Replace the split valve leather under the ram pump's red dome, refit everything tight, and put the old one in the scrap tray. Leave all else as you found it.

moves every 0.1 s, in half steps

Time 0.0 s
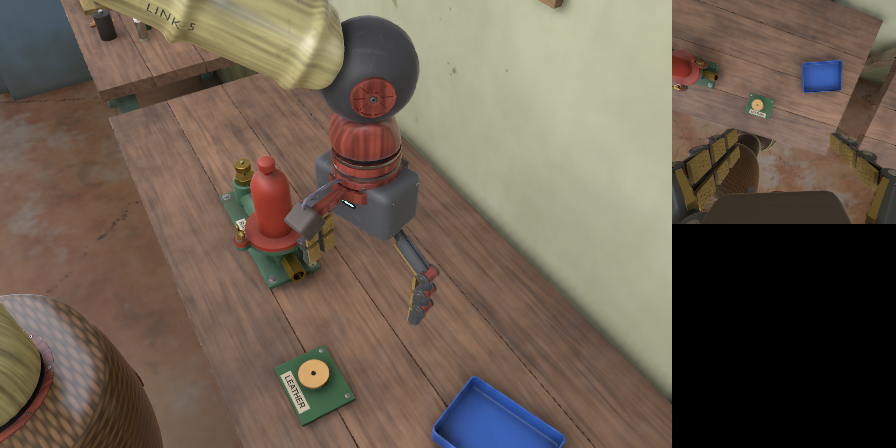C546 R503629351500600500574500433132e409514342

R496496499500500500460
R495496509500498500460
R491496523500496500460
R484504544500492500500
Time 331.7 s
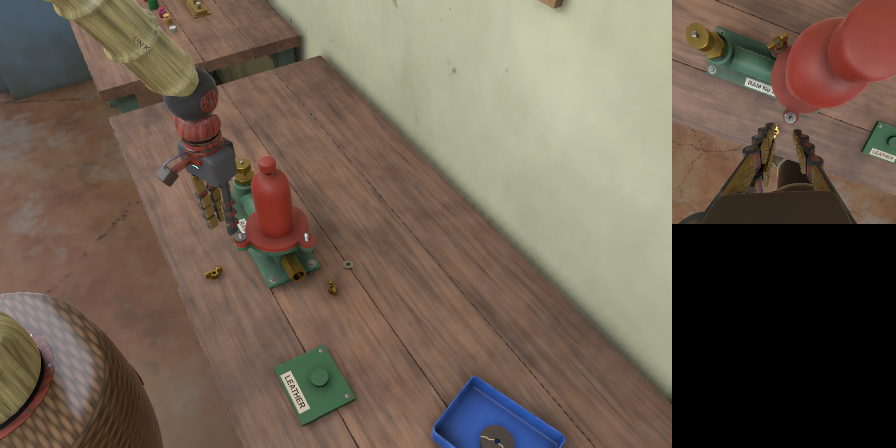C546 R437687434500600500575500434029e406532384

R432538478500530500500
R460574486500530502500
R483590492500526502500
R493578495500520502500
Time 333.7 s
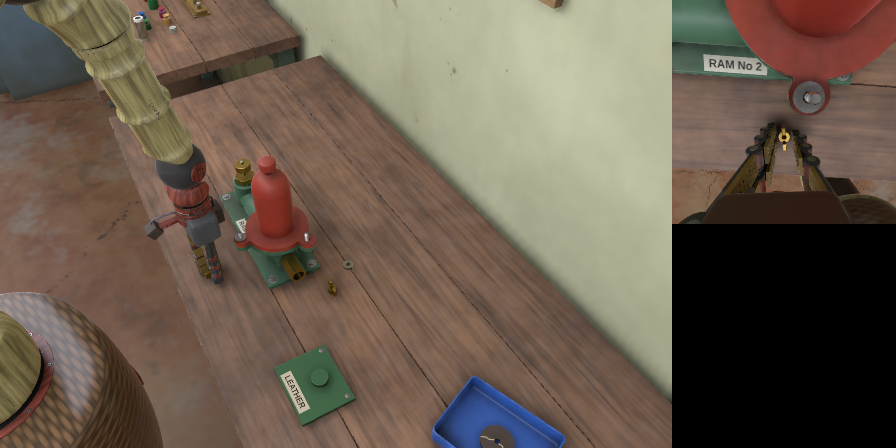C546 R429720432500600500556500417024e411551401

hold
R500498498500500500484
hold
hold
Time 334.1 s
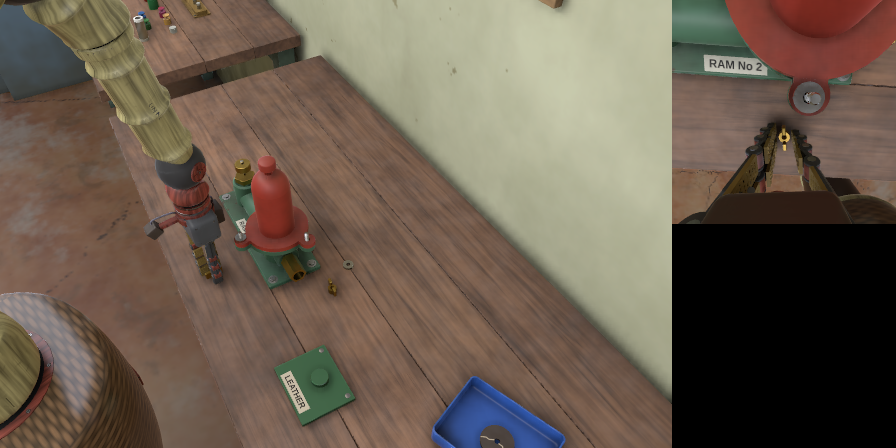C546 R429720432500600500556500417023e411551401

hold
hold
hold
hold
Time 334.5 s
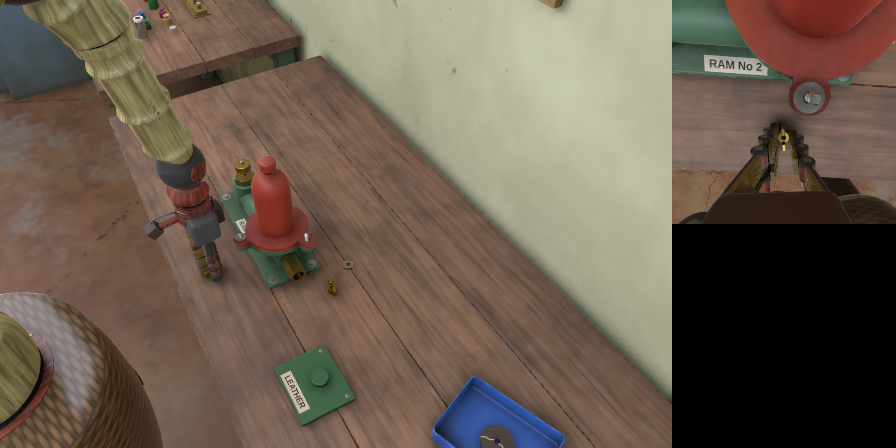C546 R429720432500600500556500417015e411551401

hold
hold
hold
hold
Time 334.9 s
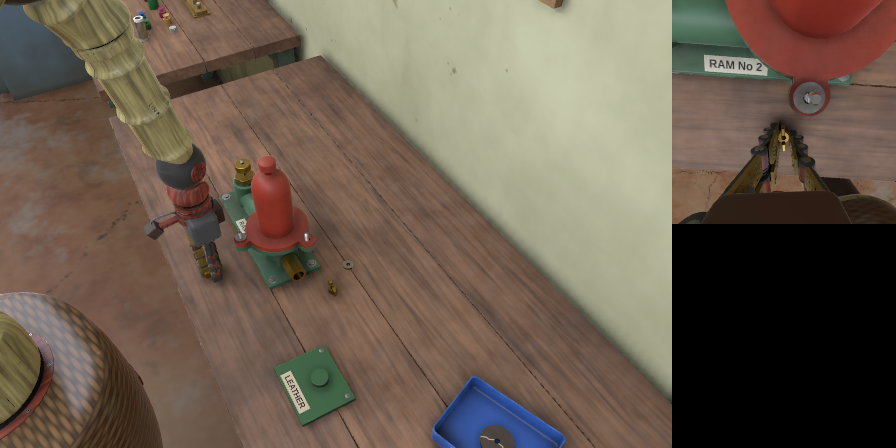C546 R429720432500600500556500417014e411551401

hold
R500480498
R500462498
R502434498502494500500
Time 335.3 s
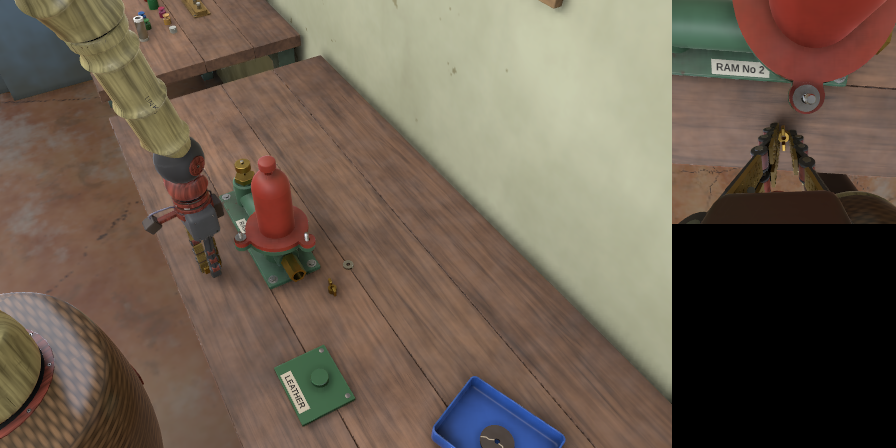C546 R429715432500600500556500417014e410549400

R503416496500484500500
R508394499500460500500
R514388500498436500500
R527396506498418500500
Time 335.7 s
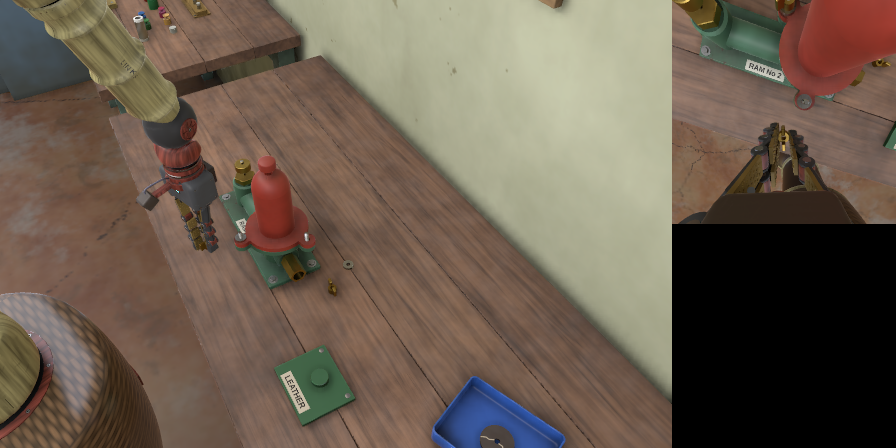C546 R431695432500600501579500439014e405536388

R543414510498412502500
R562452517498422502500
R572488520498440500500
R557514514500462498500
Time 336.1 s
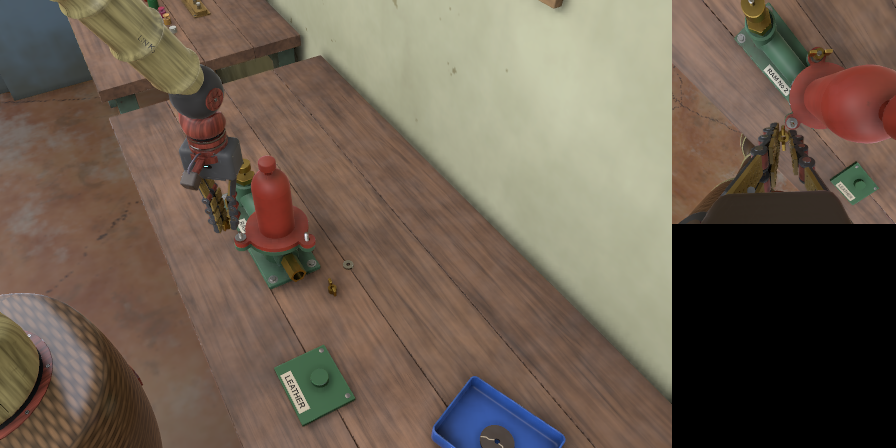C546 R443687436499600500599501484014e407532385

R531520507500480498500
R508514499500492498500
R501502496
hold
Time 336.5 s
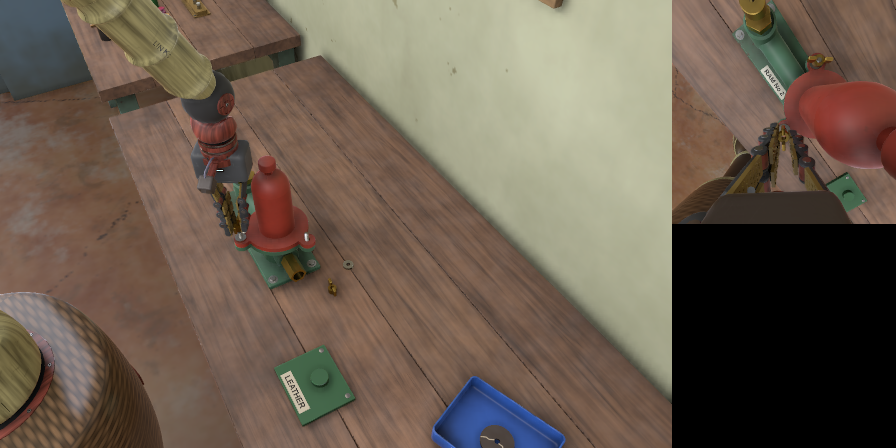C546 R445690437500600500600500490014e410535387

hold
hold
hold
R500498498
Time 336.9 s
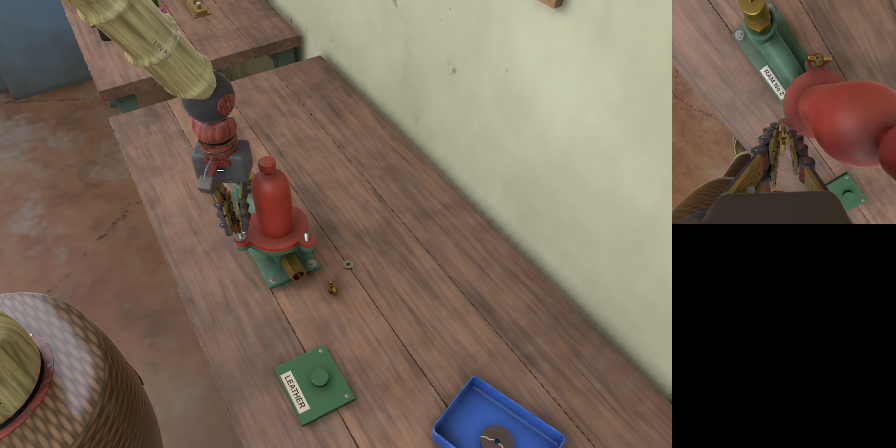C546 R445690437500600500599500490014e410535387

R500498498
R503500496
R503504496
R501508496
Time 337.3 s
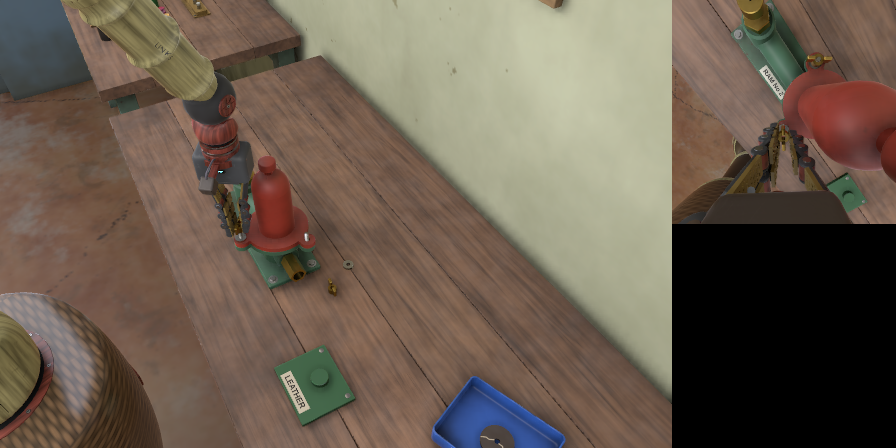C546 R446691437500600500599500490014e410535388

R500508498
R500506498
R500506498
R500508498
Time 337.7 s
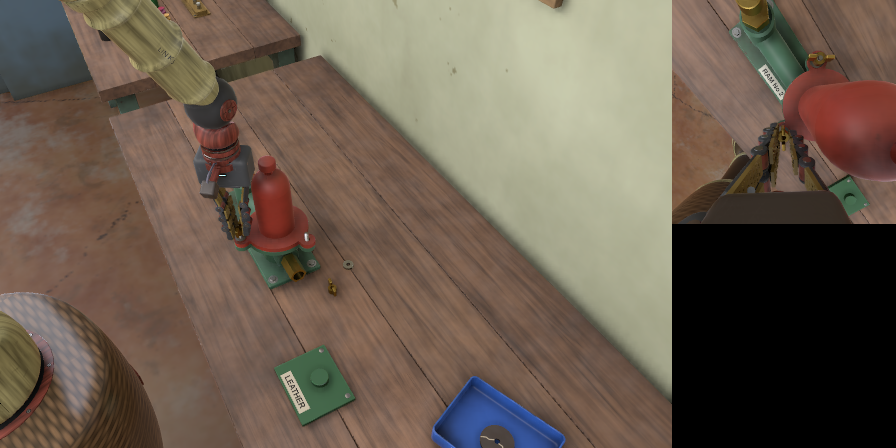C546 R446693437500600499599500490014e411537389

R500508498
R500506498
R501506496
R500508498
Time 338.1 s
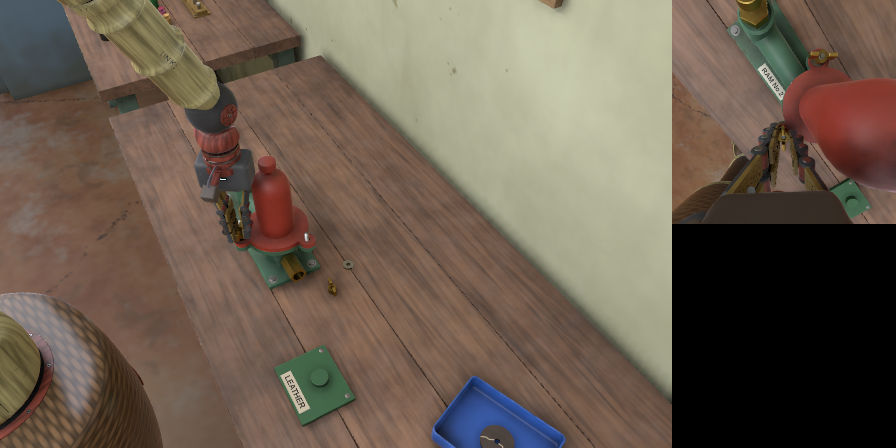C546 R446695437500600500599500490014e412538390

R500496498
hold
hold
hold
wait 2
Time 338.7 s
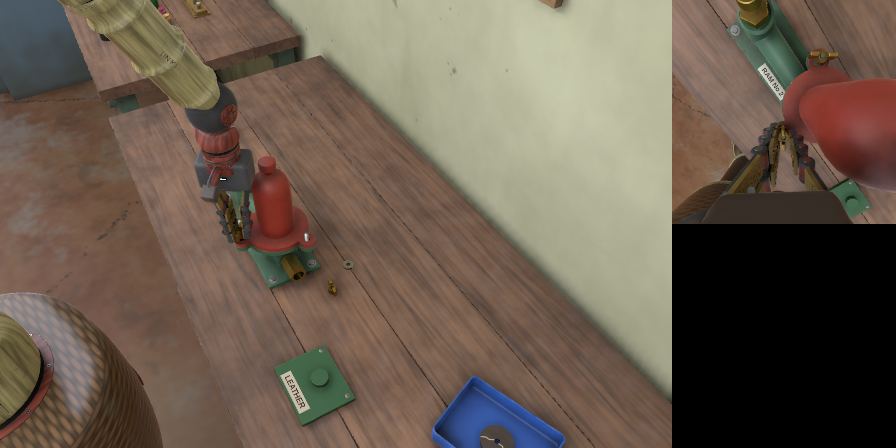C546 R446695437500600500599500490014e412538390

R500498498502546500500
R498498498502590500500
R500498498502616500500
R500498498502618500500
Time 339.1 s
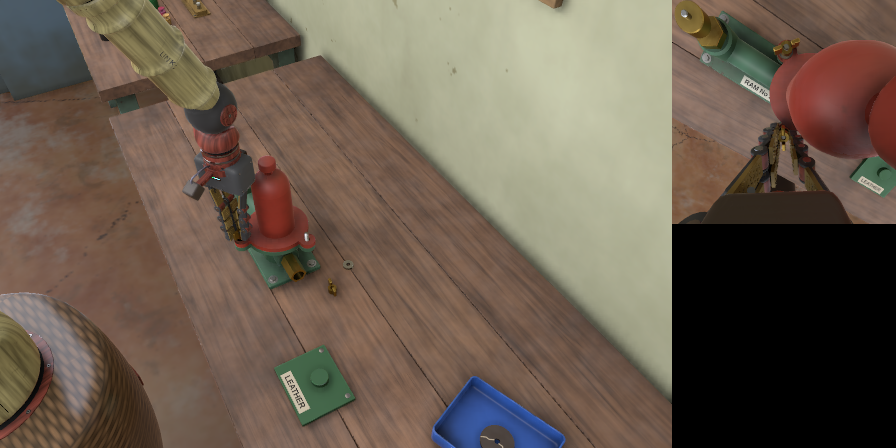C546 R445695437500600500583500444014e412538390

R500498498502618500500
R500498500502618500500
R500498500502618500500
R500498500502618500500
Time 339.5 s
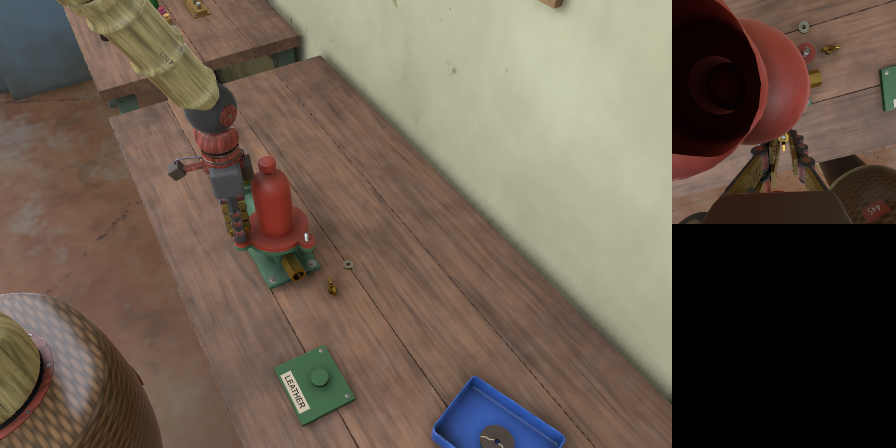C546 R445695437500600500515500401014e412538390

R500500500502618500500
R502500498502618500500
R502500498502618500500
R502500498500610500510
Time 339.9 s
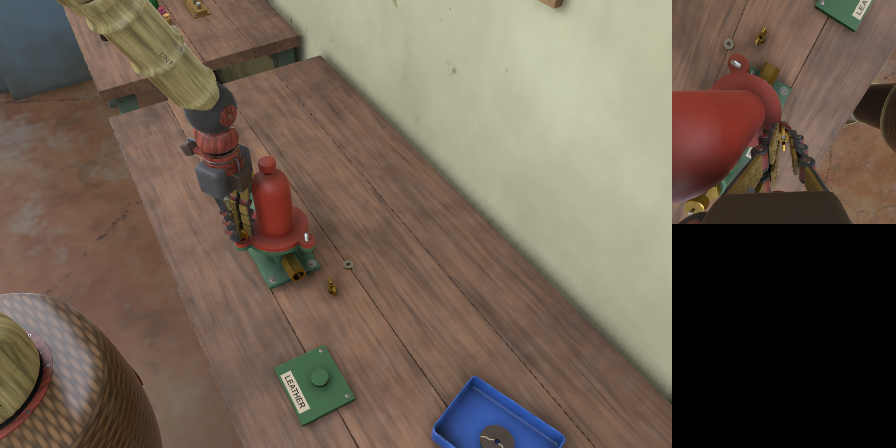C546 R445695437500600500438500421014e412538390

R502500498500572498506
R502500498502532498500
hold
hold
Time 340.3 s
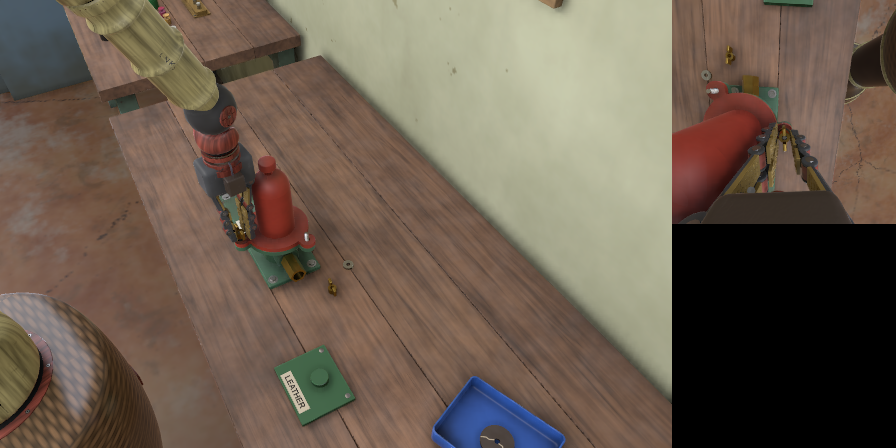C546 R446695437500600500416500446020e412538390

hold
R499492496500496500500
R499470496500482500500
R498450498500464500500
